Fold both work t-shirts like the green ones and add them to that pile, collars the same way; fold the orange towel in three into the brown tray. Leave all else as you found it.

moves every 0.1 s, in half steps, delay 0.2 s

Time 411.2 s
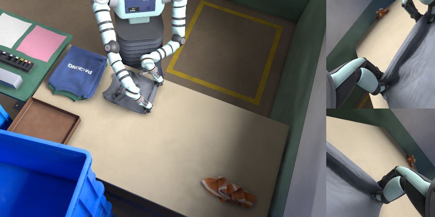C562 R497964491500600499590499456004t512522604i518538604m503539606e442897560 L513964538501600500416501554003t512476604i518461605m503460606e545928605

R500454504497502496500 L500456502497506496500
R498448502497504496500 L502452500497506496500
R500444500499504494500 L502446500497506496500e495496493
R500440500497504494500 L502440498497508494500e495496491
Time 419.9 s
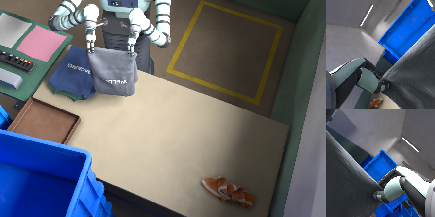C562 R409856527496588453491453412004t509523604i518539604m502541607e355869589 L460856520494589454512546588002t515475604i518460605m503461606e508888570

B473459436
B477465445
B482472456
B488479468
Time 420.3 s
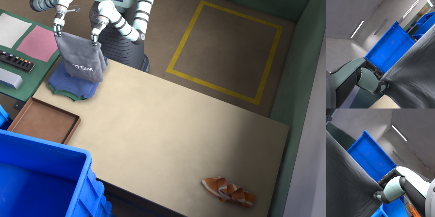C562 R371856550488588454475453416004t508524604i518539604m502541607e332869616 L420856534486588456528547584002t515475604i518460605m503461606e480888574

B493488482
hold
hold
hold
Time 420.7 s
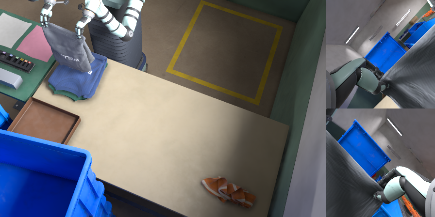C562 R356856562484588456468453418004t508524604i518538604m502541607e320869636 L403856542482588457535547581002t515475604i518460605m503461606e463888578

hold
hold
hold
hold
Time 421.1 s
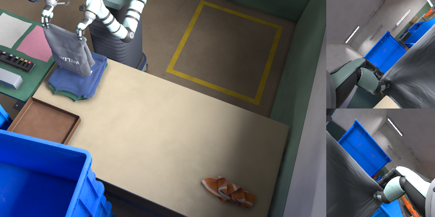C562 R357856561483588456468453418004t508524604i518538604m502541607e320869636 L405856541482589457534546582002t515475604i518460605m503461606e463888578

hold
hold
hold
hold
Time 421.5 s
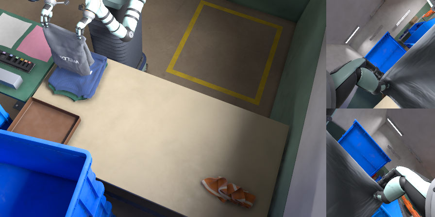C562 R356856562484588456468453418004t508524604i518538604m502541607e320869636 L404856542482589457534547582002t515475604i518460605m503461606e463888578

R501496504
hold
hold
R499496496 L500498496
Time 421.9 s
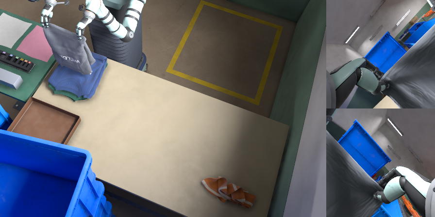C562 R357856562483588456468453418004t508524604i518538604m502541607e320869636 L404856542482588457534547582002t515475604i518460605m503461606e463888578

R496496487 L497498488
R494496483498500502500 L494496483498500502500
R492498481 L492496483496500501500
R491498479496500501500t508532487 L491496479
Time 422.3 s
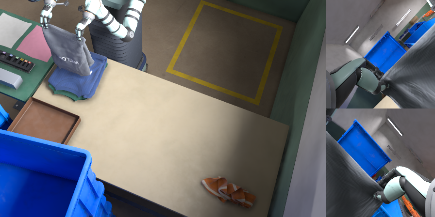C562 R356856559483588456468453418004t508524604i518538604m502541607e320869635 L403856540482588457534547582002t515475604i518460605m503461606e463887578

R489496476 L489496474496500501500
R487496472496500501500 L487496472
R488496468496502501500 L486496470496500501500
R486496464496502501500 L486496466496500501500
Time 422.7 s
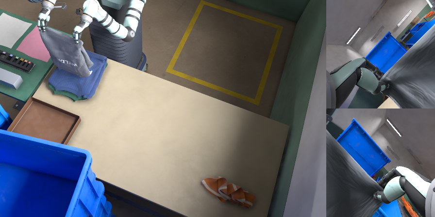C562 R353856554482587454469451419003t508524604i518539604m502541607e321869635 L400856534481587455534549580002t515475604i518460605m503461606e465885577

R485498462496500501500 L485496462496500503500
R483498460494500501500 L483498460494500503500
R481498457494502501500 L481498457494500501500
R481498455494500503500 L481496457494500503500
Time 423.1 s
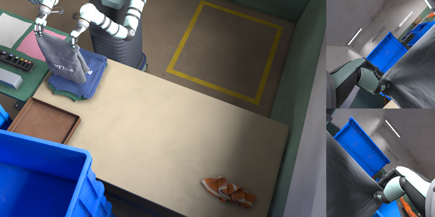C562 R349856545481586452469448420003t508524604i518539604m502541607e323869633 L397856525480586452533551579002t515475604i518460605m503461606e465882576

R481496455494500503500 L481496455494500503500
R481498455494502501500 L482498453494500503500
R482502453494500501500 L482502453494500503500
R482512451492500503500 L480510451492500503500
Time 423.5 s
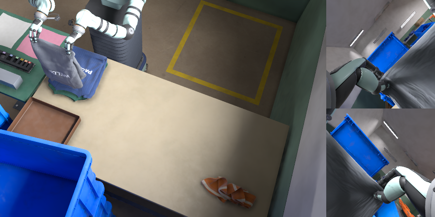C562 R345856534479583449469445423003t508524604i518539604m502541607e325867631 L392856515480584449532555577002t515475604i518460605m503461606e464878575

R480522451492500503500 L480520451492500503500e494486499
R483530458494500503500 L483530458494500503500
R488534470494500503500 L488534468494500503500
R494540487494500501500 L494540485494500503500
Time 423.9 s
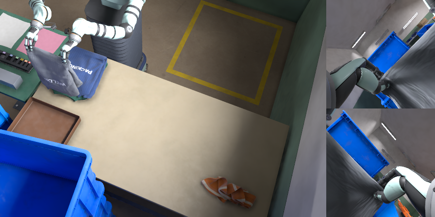C562 R340860522478581445470441425003t508524604i518539604m502541607e329867628 L387860504478581445531559575002t515475604i518460605m503461606e462875575

R500546500 L500546500
R503548508e495526507 L503550508
R506548513e493526511 L506548513
R507540521502500500500 L510540519502500500500
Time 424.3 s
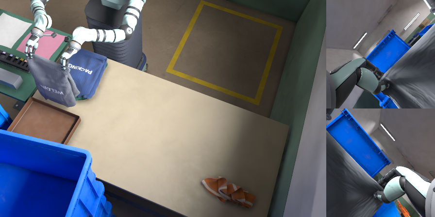C562 R339870519477579443470439427003t508524604i518539604m502541607e330872628 L386870500477579443530562573002t515475604i518460605m503461606e463879576

R512528530504500499500 L513530528504500499500
R517522542504500499500 L517522542504500497500
R522520553504500499500 L522518551506500497500
R523518557504500497500 L523518555506500499500e525532507
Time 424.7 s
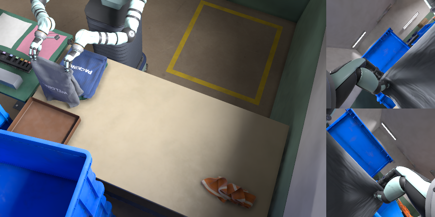C562 R341879524478580445470440426003t508524604i518539604m502541607e328877631 L388879505478580444530560574002t515475604i518460605m503461606e466886577

R521518555506500497500 L523518557504500499500
R522520551e487520521 L524522551504500499500
R520524547504500499500 L521524545504500499500
R517528544504500499500 L519528543504500497500
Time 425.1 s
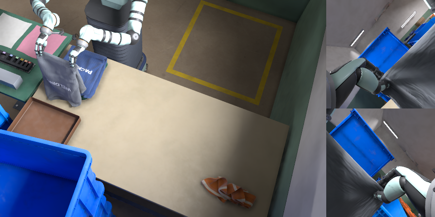C562 R346885537479582447469443424003t508524604i518539604m502541607e323885637 L393885518479582447531557576002t515475604i518460605m503461606e473896580

R517530542504500499500 L519530543
R517528540504500499500 L517528540504500499500
R517530538 L517530538504500499500
R516528536502500498500 L516530536504500499500
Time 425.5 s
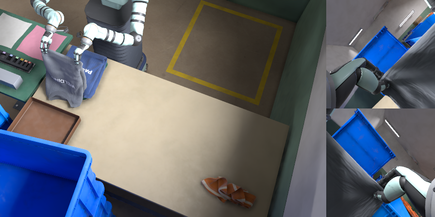C562 R350892546480584450468446422003t508524604i518539604m502541607e322892642 L397892527480584450532554578002t515475604i518460605m503461606e476904584

R514528534504500499500e496518516 L514528534
R512526530 L512524530502500498500
R511524528 L511524528
R509520523502500500500 L511522524502500500500e515514510
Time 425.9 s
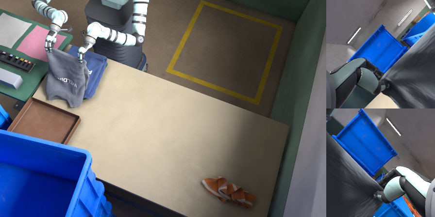C562 R353898553481585451468448421003t508524604i518539604m502541607e321896645 L400898534480585451532552579002t515475604i518460605m503461606e479909588

R509520521 L509520521502500500500
R510516519502500498500 L508518519502500498500
R508514517 L508514517
R506512515 L506510513
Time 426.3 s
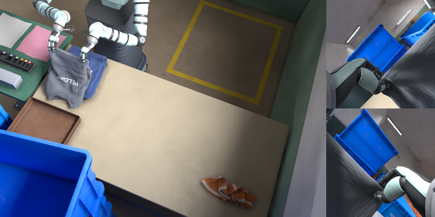C562 R355903557481586452468449420003t508524604i518539604m502541607e321900648 L402903538481586452532551580002t515475604i518460605m503461606e482913591

R504508513502500500500 L505508511
R501504506 L503504506502500500500
hold
hold
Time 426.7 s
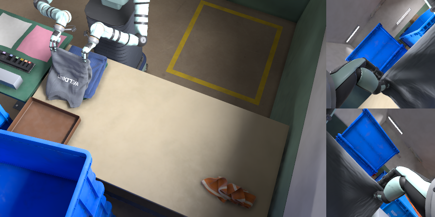C562 R356907560481587454468450420003t508524604i518539604m502541607e321903650 L403906541481586453532550580002t515475604i518460605m503461606e483916593

R502496502 L502496502
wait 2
L502496502
hold
L502496502
hold
L502496502
hold
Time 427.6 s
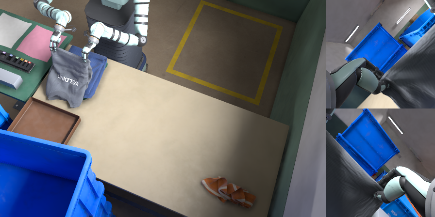C562 R356907560481587454468450420003t508524604i518539604m502541607e322903650 L403906541481587454532550580002t515475604i518460605m503461606e483916593

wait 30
R503496508 L505498509
R508498517 L510498517
R511500526e499506508 L513500524
R512502530e499508512 L515502528
R514506534e500514514 L516506532
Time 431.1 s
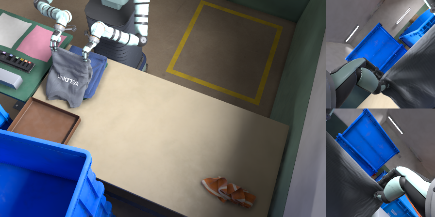C562 R356907561481587454468450420003t508524604i518539604m502541607e322903651 L404907543481587454532550580002t515475604i518460605m503461606e484917594

R516508536e504518517 L518508534
R517512538e504522519 L518514536
R519516541e506522519 L519516539
R517520538e505522521 L519520539
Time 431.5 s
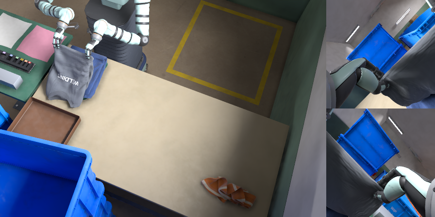C562 R360909569481587453468450420003t508524604i518539604m502541607e322908655 L407909550481586453532550580002t515475604i518460605m503461606e487921599

R514520536e503520523 L516522536
R514526532e503518523 L514526532
R512532530e503518525 L512532530
R511536528e501516524 L511536528
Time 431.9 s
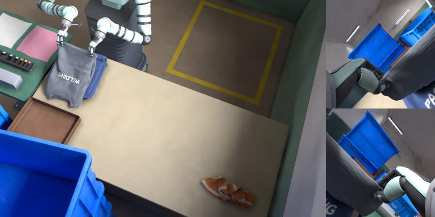C562 R363913576481587453468450420003t508524604i518539604m502541607e323911659 L410913557481586453532550580002t515475604i518460605m503461606e491924603

R511540528e499514526 L511540526
R511542526e501514526 L511542526
R511542526e501514524 L511542526
R509542525e501514524 L511542526
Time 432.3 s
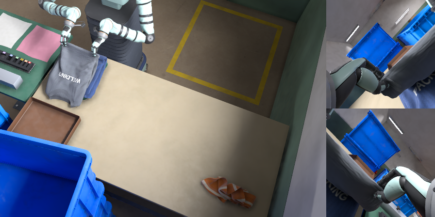C562 R365922582481587454468450420003t508524604i518539604m502541607e323915665 L413922563481586453532550580002t515475604i518460605m503461606e496927609

R509540525e501512522 L511538524
R509538523e503510523 L511538524
R509538523e504510521 L511538524
R509536523e502508518 L509536521
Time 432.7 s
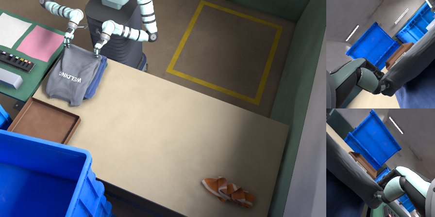C562 R367932588481587454468450420003t508524604i518539604m502541607e324918670 L415931568481586453532550580002t515475604i518460605m503461606e502929614

R509532521e502508516 L510534519
R508526517e503506512 L508526517
R506522515e503504510 L506522515
R505518511 L505518511
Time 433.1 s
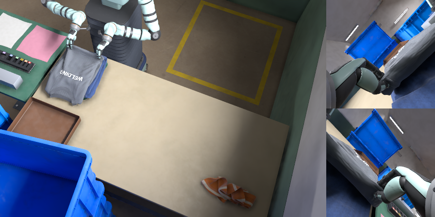C562 R369940592481587454468450420003t508524604i518539604m502541607e324921675 L417940573481586453532550580002t515475604i518460605m503461606e506930618

R503512508 L505512509
R501506506
hold
hold
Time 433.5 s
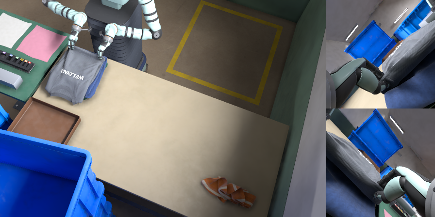C562 R370945594481587454468450420003t508524604i518539604m502541607e325922677 L418945575481586453532550580002t515475604i518460605m503461606e508930621

hold
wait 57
R501500506 L501500504
R503502508 L503504508
R505506511498502500500 L505508511
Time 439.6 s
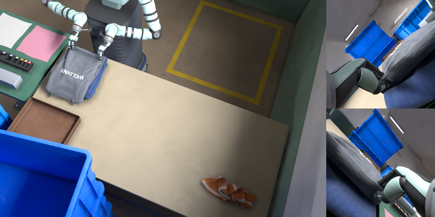C562 R370945594481587454468450420003t508524604i518539604m502541607e325922677 L418945575481587454532550580002t515475604i518460605m503461606e508930621

R504508515 L506508513
R504508515 L508508513e508498503
R504508515 L506510513e506498501
R503508512 L505508511500500498500
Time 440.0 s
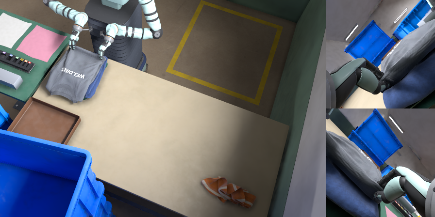C562 R371947597481586453467449420003t508524604i518539604m502541607e326923679 L419947577481587454533550580002t515475604i518460605m503461606e509931622

R501504508 L505506509
R501500506 L503502506
hold
hold
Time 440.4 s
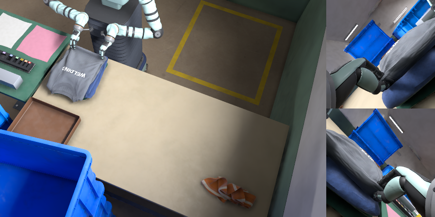C562 R372949599481586453467450420004t508524604i518539604m502541607e326923680 L420949579482587454533550580002t515475604i518460605m503461606e510931623

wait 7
Rt508530488i497483490m502488492 L502496502t501473489i497518490m502509494
Rt506517495i499498498m501501497 Lt499485495i499503497m501497498
R501494504t505497500i500517502m500518500 L502494502t498504500i500483501m500478502
R501492504t504487501i501527502m500523500 L501492504t498513500i500474501m500472501
R501490504500498500500t504483501i499527500m501519499 L501490504t498517501i500475500m501476500
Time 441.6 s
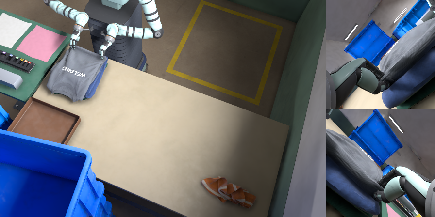C562 R372949599481586453467450420007t510526604i518545606m503547606e326924681 L420949579482587454533550580007t514475604i518456605m503455606e510931623

R502490502i499517498m501513498 L502490502500500502500t499513501m501487498
R502492502t500495500i499505499 L502490502t500505500i500494499m501496498
R502492502 L501492504i500499500m500500499
R501492504502500500500m500501500 L501492504i500501500
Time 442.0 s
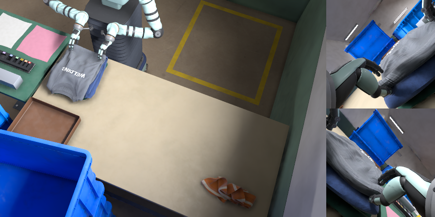C562 R372947599482586453468450420045t513510605i517569605m504567605e326923681 L420947580481587454532550580045t513490605i518432605m504432605e510931624

R501492504i500499500 L501492504
L502492502
R502494502
L500496502
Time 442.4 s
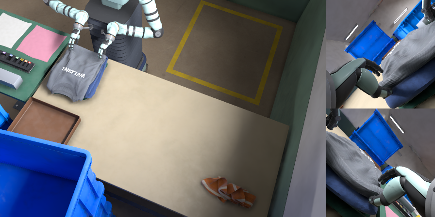C562 R372946600482587454468450419045t513511605i517568606m504568605e326923681 L420946580481587454532550580044t513489604i518432605m503432605e510931624

hold
hold
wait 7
R501492506e496496498 L503492504
R503486510 L505486509
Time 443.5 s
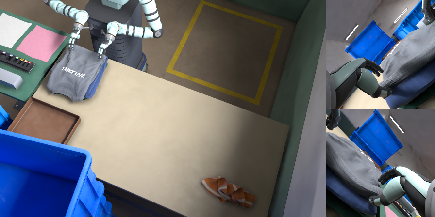C562 R372946600482587454468450419045t513511605i517568606m504568605e326924681 L420946580481587454532550580044t513489604i518432605m503432605e510931624

R504480515 L506480513
R506478517500500502500 L508478517
R506476517 L508476517
R506476515 L508476515
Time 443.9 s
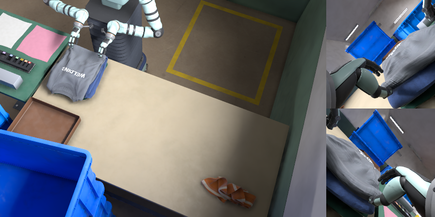C562 R372944601482587454468450419045t513511605i517568606m504568605e326923681 L421944582481587454532550580044t513489604i518432605m503432605e510931625

R504480513 L506480513
R503484510498500500500 L505486511e500500500
R503490508 L503490506
R501496504
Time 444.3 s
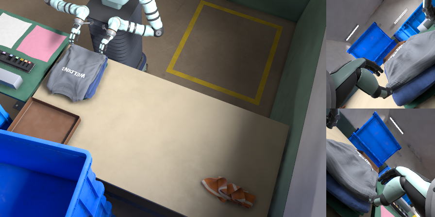C562 R374939605481587454468450420045t513511605i517568606m504568605e327925683 L422939585481587454532550580044t513489604i518432605m503432605e511932627

hold
hold
R494488497502500498500 L502490496502500498500
R489478495506500499500e493492489 L505480489504500499500
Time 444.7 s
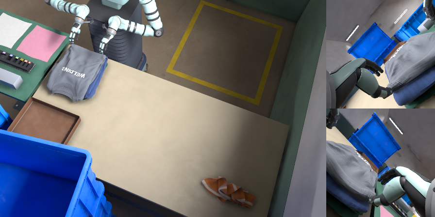C562 R374939605481586453468450420045t513511605i517568606m504568605e327925684 L423938585481587454532550580044t513489604i518432605m503432605e511932627

R483470492508500497500e492490487 L506470481506500497500
R477462487511500495500e492490487 L507462475511500495500
R472454484513500496500e492490481 L510454469513500496500
R468448482515500494500e493490477 L510448465515500494500
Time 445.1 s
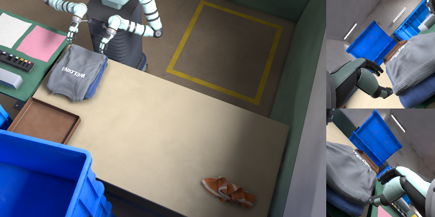C562 R371934604483589458467455417045t513511605i517568606m504568605e325923682 L424934582483589458533546582044t513489604i518432605m503432605e510931625

R464446479515500494500e493486471 L511446461515500492500
R464446479515498494500e490482469 L511446461515502494500
R462448477517496496500e486476466 L511448459515506494500
R462448477517492496500 L511448457513508492500
